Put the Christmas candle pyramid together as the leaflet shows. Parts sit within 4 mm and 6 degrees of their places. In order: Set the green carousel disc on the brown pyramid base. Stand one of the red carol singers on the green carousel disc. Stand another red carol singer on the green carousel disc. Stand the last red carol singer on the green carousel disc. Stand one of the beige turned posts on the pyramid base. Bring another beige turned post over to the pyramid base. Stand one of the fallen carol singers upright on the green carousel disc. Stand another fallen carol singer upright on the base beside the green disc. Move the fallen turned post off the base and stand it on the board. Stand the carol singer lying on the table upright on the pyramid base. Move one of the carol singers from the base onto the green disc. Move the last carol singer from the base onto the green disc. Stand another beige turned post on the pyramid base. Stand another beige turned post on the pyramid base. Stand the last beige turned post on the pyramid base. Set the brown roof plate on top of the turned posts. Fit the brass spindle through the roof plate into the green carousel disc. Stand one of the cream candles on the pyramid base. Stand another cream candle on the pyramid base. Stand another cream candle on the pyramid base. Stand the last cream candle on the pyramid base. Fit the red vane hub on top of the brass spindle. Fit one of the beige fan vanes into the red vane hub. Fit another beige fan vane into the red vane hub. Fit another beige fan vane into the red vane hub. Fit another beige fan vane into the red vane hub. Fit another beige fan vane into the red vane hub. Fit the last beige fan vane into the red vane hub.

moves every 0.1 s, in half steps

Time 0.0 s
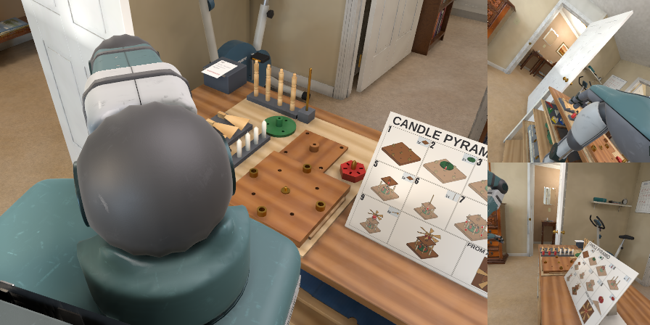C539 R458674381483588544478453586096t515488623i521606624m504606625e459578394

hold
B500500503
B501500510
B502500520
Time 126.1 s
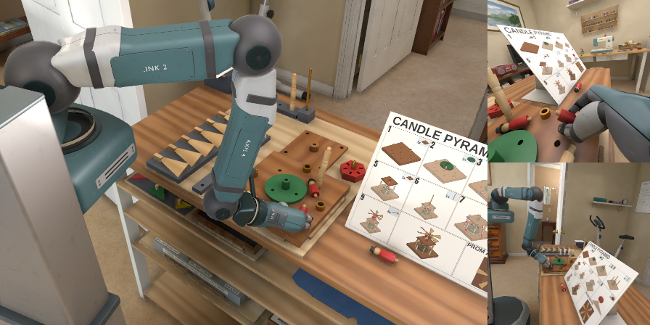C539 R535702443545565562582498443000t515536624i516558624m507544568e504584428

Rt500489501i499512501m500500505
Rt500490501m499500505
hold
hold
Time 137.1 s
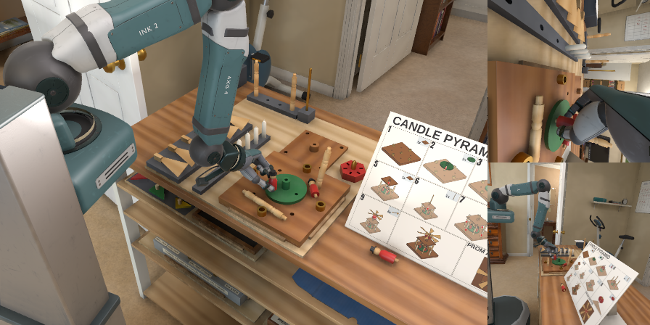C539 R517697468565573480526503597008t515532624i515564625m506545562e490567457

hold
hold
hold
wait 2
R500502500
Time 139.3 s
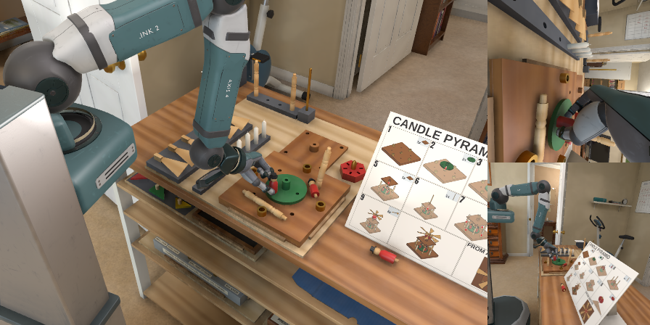C539 R517698467565573480526503596010t515530624i515565625m506545562e490569456

Rt500496500i500504500
Rt500496500m500500501
Ri500501500m500499505
Rm500498507
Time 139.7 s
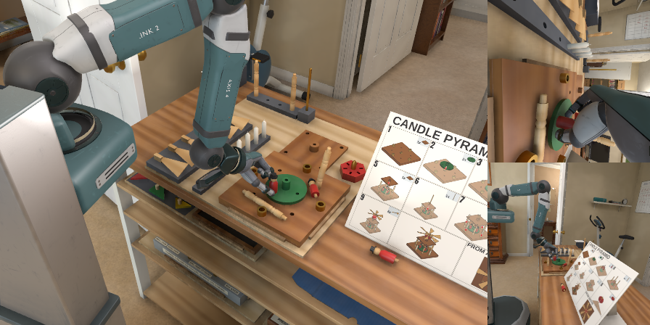C539 R517698467565573480526503596016t515526624i515569625m506544565e490569456

Rm500498508
Rm500500505
Rm500501504
Rm500500502
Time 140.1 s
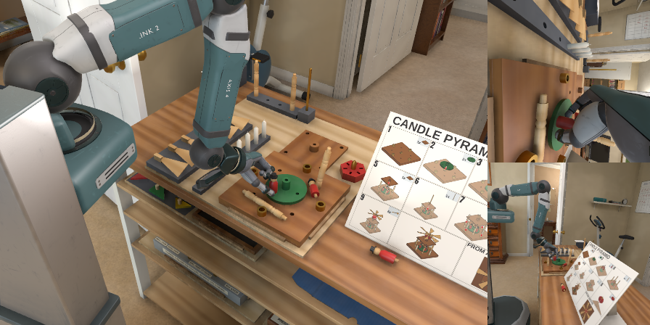C539 R517698467565573480526503596015t515526624i515569625m506543572e490569456

Rm500500502
Rm500500502
hold
R499490499
R494474500
R490452502500498500500
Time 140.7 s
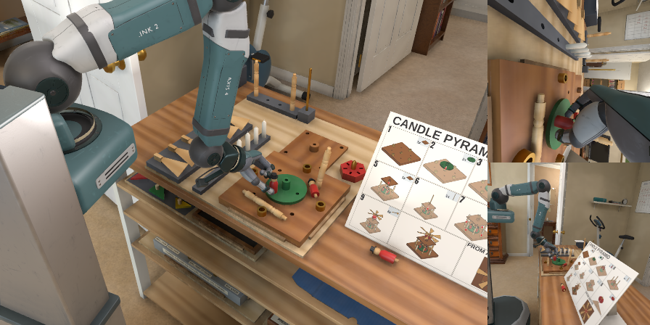C539 R517696467565573480526503596015t515526624i515569625m507543574e490566456

R485428505500496500500
R489416500502502504500
R500420494507512513500
R511432488513522518500
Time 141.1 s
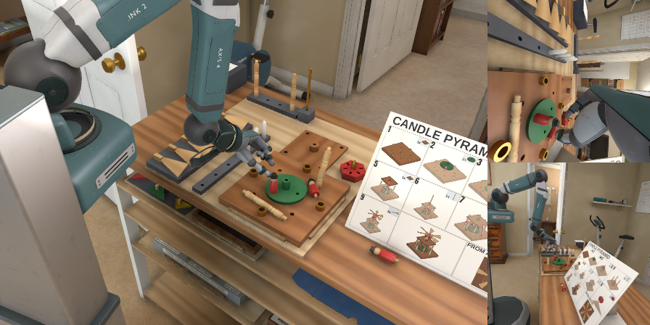C539 R515681467562576480528502596015t515526624i515569625m507543574e483549453

R519444485516528521500
R524452484516530521500
R525458482516532521500
R529466481516532521500
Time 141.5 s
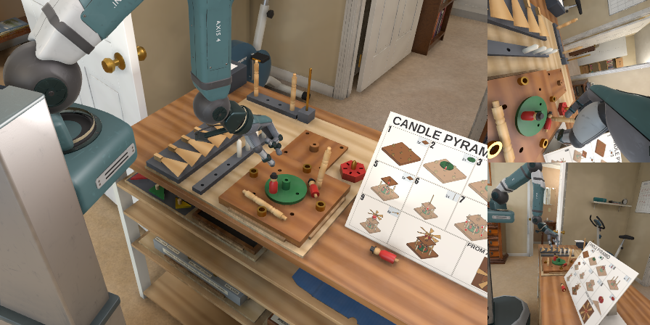C539 R518671464545586478548497588015t515526624i515569625m507543574e478536445

R535474483516532521500
R539480485515532519500
R539484485515532519500
R542490485515532519500
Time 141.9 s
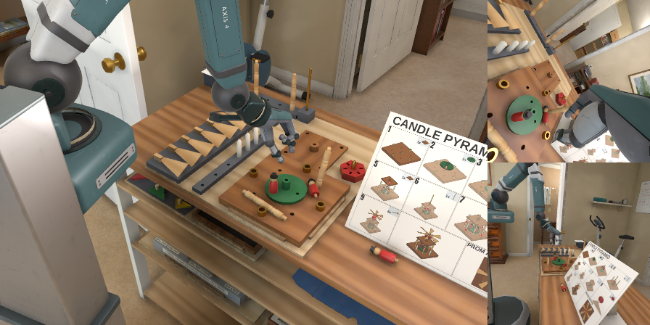C539 R525666461527594480567496574015t515526624i515569625m507543574e476531439

R545496485515532519500
R548502487515534519500
R546506489516534518500
R542512493515532517500
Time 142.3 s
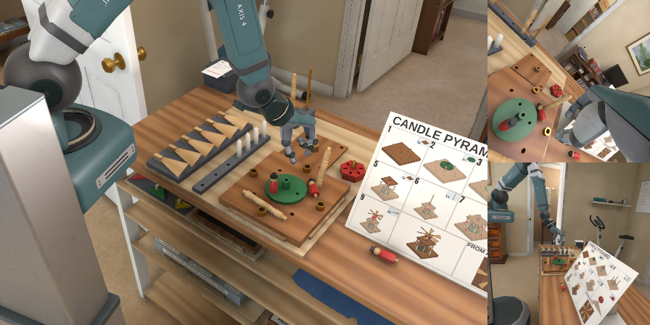C539 R534667458510599486583500556015t515526624i515569625m507543574e478532435

R538518495513532518500
R535526500515532519500
R531532505515532519500
R527538509513532518500
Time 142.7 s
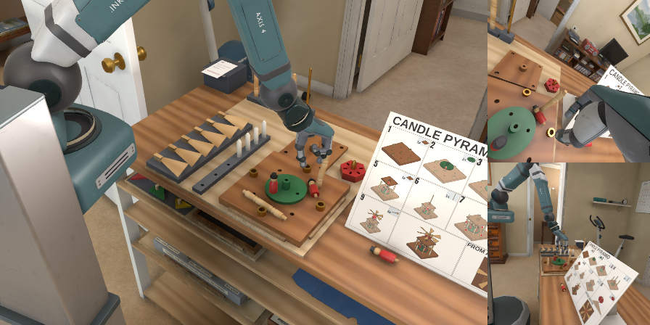C539 R540672459494600496593507535015t515526624i515569625m507543574e483537435

R522542512515532517500
R519548515513534518500
R517554516513534518500
R516560518512532517500
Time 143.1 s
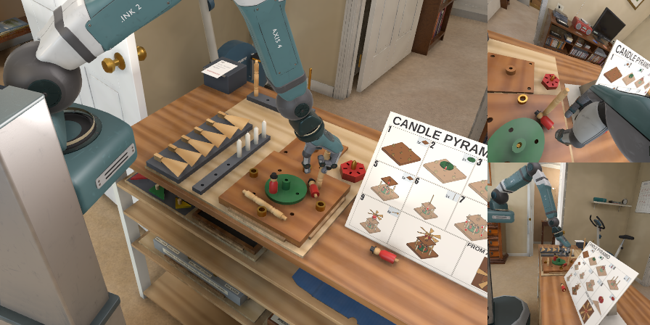C539 R544682462481598509597518514015t515526624i515569625m507543574e489547437

R513562515509526514500
R509556511507518510500
R504544504504510504500
R501528501
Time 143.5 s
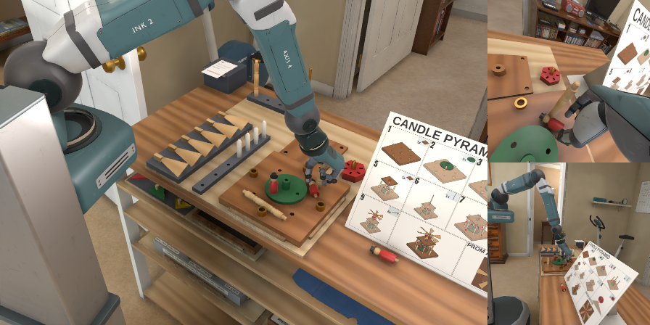C539 R546693465475595517597525501015t515526624i515569625m507543574e494557439

R499514499
R500504500
hold
hold
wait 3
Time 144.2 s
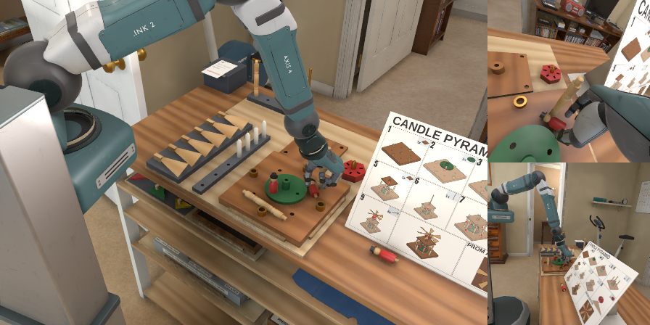C539 R546695465476596517597524501015t515526624i515569625m507543574e495558440

R500508500
R500518500
R500524500
R500522500
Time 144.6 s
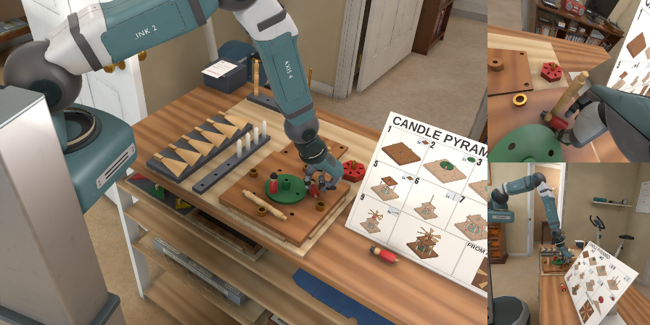C539 R546698465476596517597525501015t515526624i515569625m507543574e496561440

R499516499
R500510497
R501506499
R500506500
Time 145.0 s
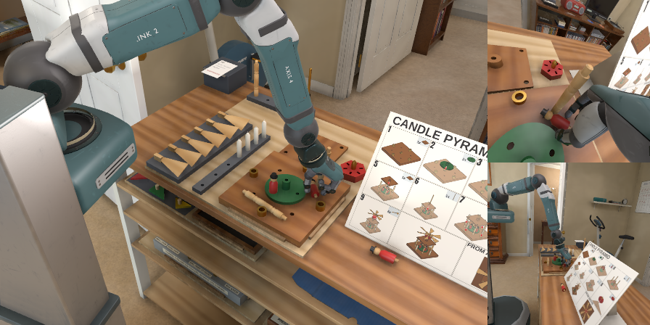C539 R546700465476596517597524501015t515526624i515569625m507543574e496563440

hold
hold
Rt501499500
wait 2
R500500500t500505500i500495500
hold
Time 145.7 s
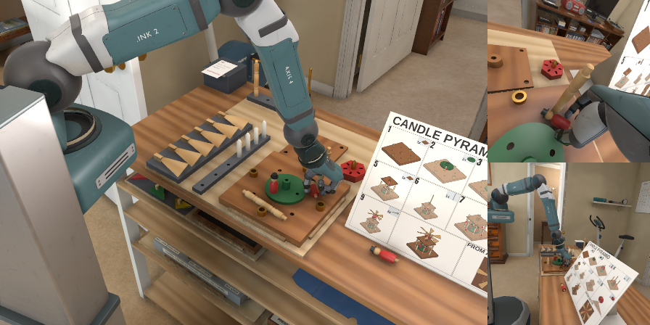C539 R546701465476596517597524501015t515525624i515568625m507543574e496564440

Ri500495500
Rt500505500i500495500
Ri501495500
Rt500502499i500497499
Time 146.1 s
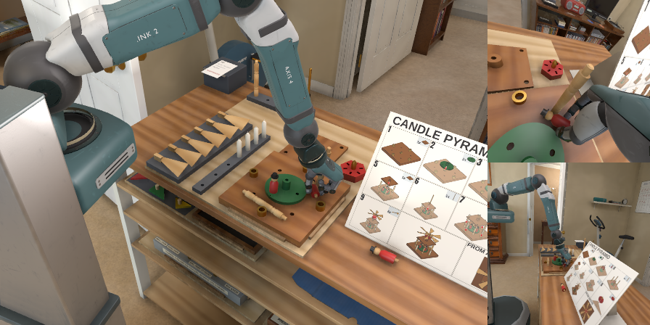C539 R546701465476596517597524501008t515530625i515563626m507543574e496563440

Rt500506498i501494498m500500498
R500500500t501508497i501493497m500500497
Rt501509498i501492498
Rm500500497
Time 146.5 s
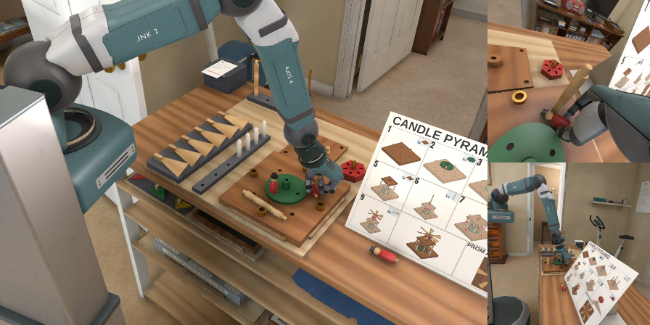C539 R546701465476596517597524501008t515530624i515562625m507543572e496563440

Rm500500497
Rm500500497
hold
Rm500500497
hold
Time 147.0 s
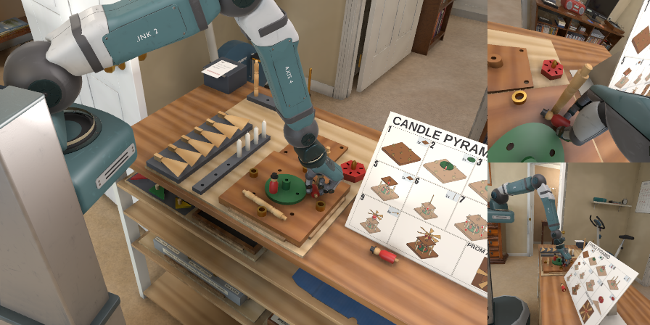C539 R546701465476596517597524501008t515530624i515562625m507544568e496563440

hold
Rm500500497
hold
hold
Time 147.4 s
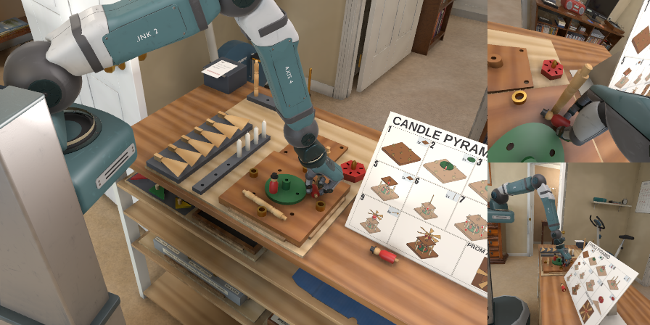C539 R546701465476596517597524501008t515530624i515562625m507544564e496563440

Rm500501498
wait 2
R500498500
R500496500
R500494500
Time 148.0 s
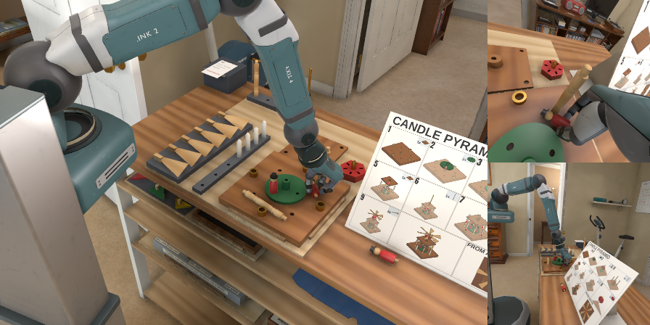C539 R546700465476596517597524501008t515530624i515562625m507545563e496563440

R500494500
R500486500
R500476500
R500472500
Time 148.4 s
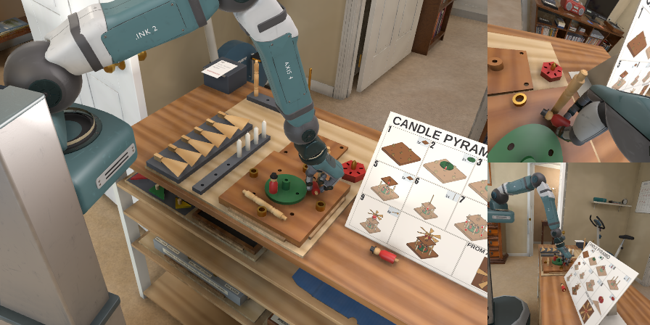C539 R546697465476596517597524501008t515530624i515562625m507545563e495561440

R499474499
R500482500
R500492500
hold
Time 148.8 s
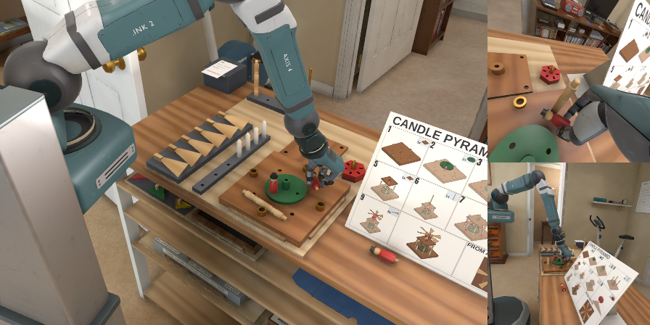C539 R546694465476596517597524501008t515530624i515562625m507545563e494558439

hold
hold
hold
hold
R500492500
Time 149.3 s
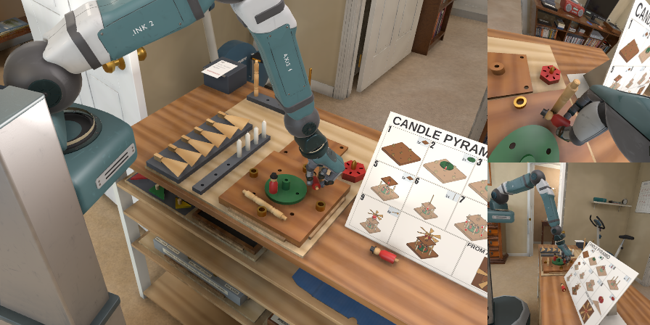C539 R546694465476596517597524501008t515530624i515562625m507545563e494558439

R497480500
R483464498500500497500
R465452497503498494500
R448454506503494491500
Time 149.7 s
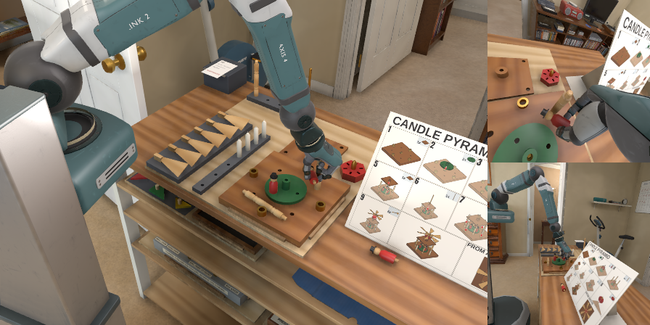C539 R543687465478596517597522501008t515530624i515562625m507545563e491551439

R437466520505490489500
R436484547505486489500
R444498574507480487500
R456514590507478487500
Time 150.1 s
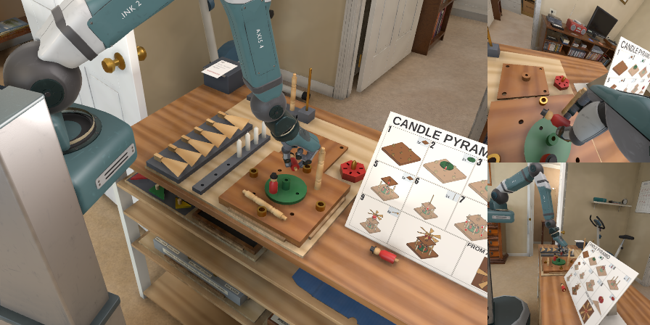C539 R531683473485597519598513512008t515530624i515562625m507545563e486545444

R463526594507478487500
R473534593510480487500
R480542588508482488500
R486550570507486490500
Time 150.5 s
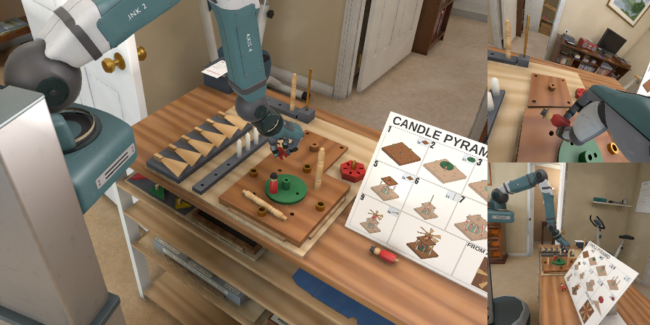C539 R525689491490597522596504526008t515530624i515562625m507545563e484553456

R490550548505492494500
R494540524
R497526509501498499500
R499514501
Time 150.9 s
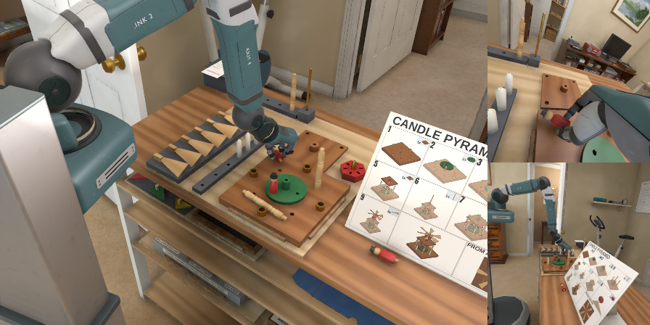C539 R524698498492597524595500530008t515530624i515562625m507545563e485562461

R500506500
hold
hold
R500500500
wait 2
R500508500t500507498
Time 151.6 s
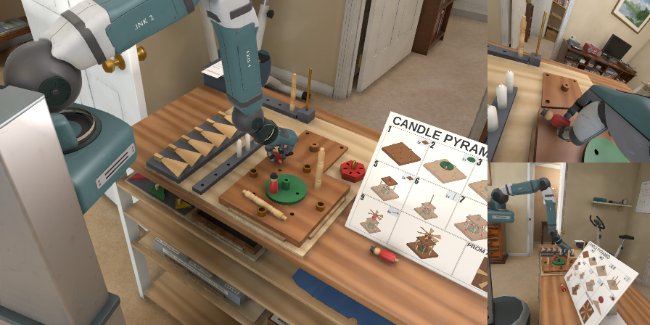C539 R524699498492597524595500531008t515530624i515562625m507545563e485563461

R500514500
R500512503490488496500i501493498
R499504504481474493500m500500501
R499500504477466489500
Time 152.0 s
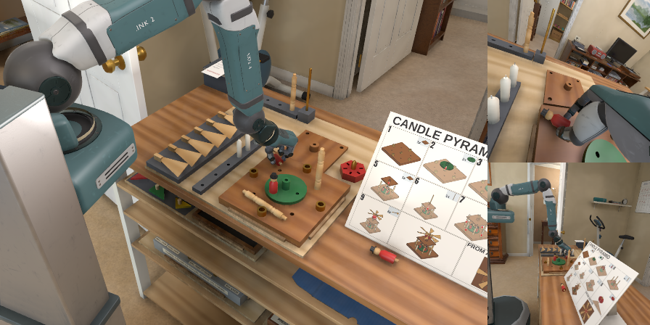C539 R524701498493598517592500539008t515530624i515562625m507545563e485564462

R499500504478464488500t500507498
R499500504478464488500
R497500506480466486500
R496500504481466485500
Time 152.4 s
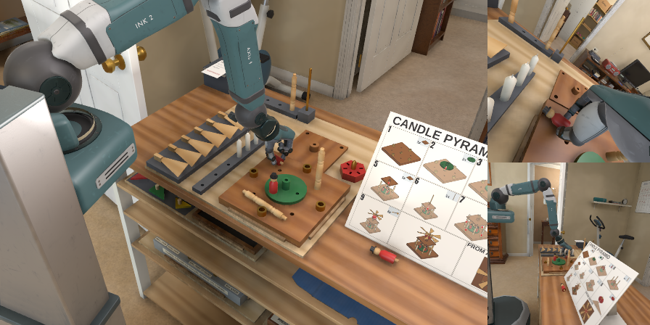C539 R524701498500600500580500561008t515530624i515562625m507545563e484563463

R496500504483464484500
R494502503481464482500
R494502503482464481500
R493502502484466479500
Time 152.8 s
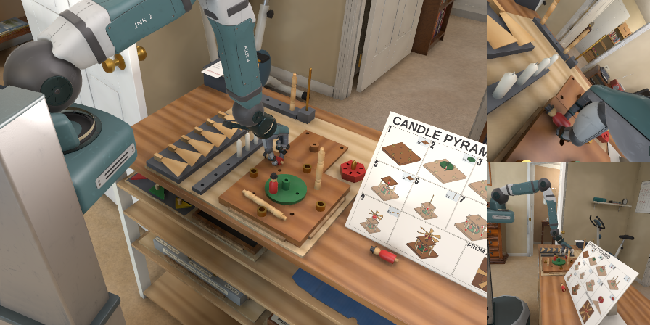C539 R524701499514598489562500579008t515530624i515562625m507545563e483563464

R494502500485466478500
R494502500487466476500
R494504500488468475500
R493504502488468472500
